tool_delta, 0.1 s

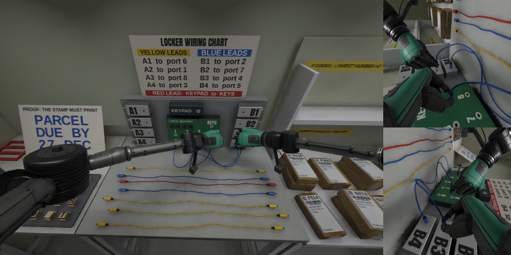R 225 482 506, 1 61 79, -100 -1 2, 1, tips 13 35 125, 16 58 127, 6 44 69, -10 41 61, -21 40 55. L 94 494 508, 1 61 79, -100 -1 2, 2, tips 14 -31 125, 17 -54 126, 7 -43 68, -10 -41 61, -21 -40 55. Base. Head 0 36. Camera 609, 0 63 78, 100 0 0

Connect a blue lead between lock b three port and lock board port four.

R497500503500500500499t501507498i501492498m500500500r500500500l500500500 L497501503500500500498t501492498i500503498m500500500r500501500l500500500 B500500500 E501500
